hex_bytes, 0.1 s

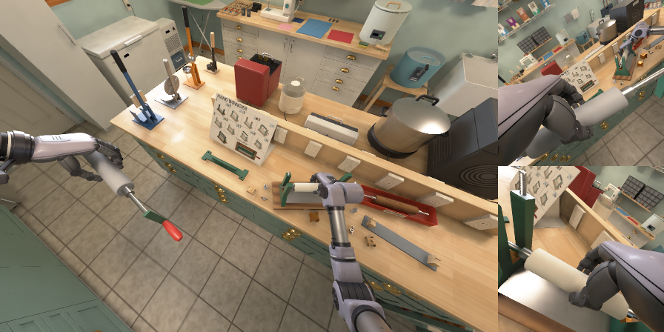R 322 762 321, -14 99 1, 1 -1 100, 38, tips 15 19 125, 23 72 126, 5 73 125, -13 73 122, -33 71 109. L -381 394 214, 11 99 -9, -64 0 -76, 38, tips 15 -19 125, 23 -73 126, 5 -73 126, -13 -73 122, -33 -71 109. Base. Head 0 60. Camera 902, 0 87 50, 100 0 0

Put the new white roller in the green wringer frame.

800800800800800800C1D800800800800800800800800800800800800800800800800800800800800800C23800800800800800800800800800800800800800800800800800800800800
